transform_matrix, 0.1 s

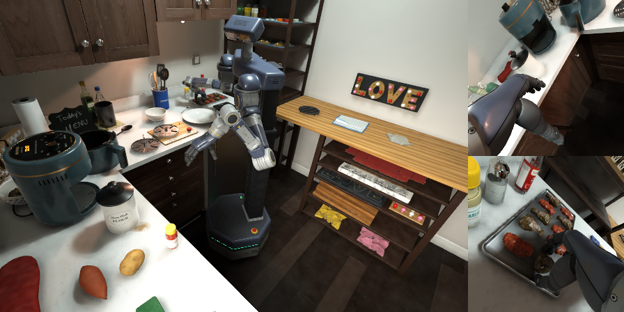R 192 -697 20, -2 -1 -100, -81 -58 2, 50, tips 15 16 124, 24 80 126, 6 81 125, -10 40 66, -21 39 60. L 331 413 210, 0 0 -100, -100 0 0, 96, tips 15 12 123, 21 -106 124, 4 -106 125, -13 -107 122, -28 -104 102. Base. Camera 438 1274 818, -23 -79 -56, -97 25 5
right matrix: 0.581 -0.814 -0.017 0.192 -0.814 -0.580 -0.013 -0.697 0.000 0.022 -1.000 0.020; gripper: 0.050; thumb: 0.015 0.016 0.124; index: 0.024 0.080 0.126; middle: 0.006 0.081 0.125; ring: -0.010 0.040 0.066; little: -0.021 0.039 0.060
left matrix: 0.000 -1.000 -0.002 0.331 -1.000 0.000 -0.001 0.413 0.001 0.002 -1.000 0.210; gripper: 0.096; thumb: 0.015 0.012 0.123; index: 0.021 -0.106 0.124; middle: 0.004 -0.106 0.125; ring: -0.013 -0.107 0.122; little: -0.028 -0.104 0.102
base: 0.000 0.000 0.000

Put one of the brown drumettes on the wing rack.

right matrix: 0.581 -0.814 -0.015 0.193 -0.814 -0.581 -0.010 -0.697 0.000 0.018 -1.000 0.019; gripper: 0.056; thumb: 0.015 0.010 0.125; index: 0.024 0.080 0.125; middle: 0.007 0.081 0.125
left matrix: 0.000 -1.000 -0.001 0.332 -1.000 0.000 0.000 0.412 0.000 0.001 -1.000 0.211
